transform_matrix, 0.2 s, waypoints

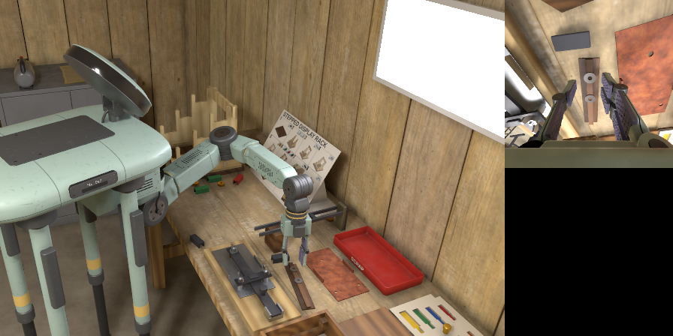R 525 -364 55, -8 -11 -99, 82 -57 0, 42. Base. Camera -455 -1123 1051, 63 61 -48, 71 -70 4
matrix: 0.563 0.823 -0.083 0.525 0.815 -0.569 -0.111 -0.364 -0.139 -0.005 -0.990 0.055; gripper: 0.042
base: 0.000 0.000 0.000

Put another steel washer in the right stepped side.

matrix: 0.563 0.823 -0.081 0.526 0.815 -0.569 -0.113 -0.365 -0.139 -0.002 -0.990 0.050; gripper: 0.032
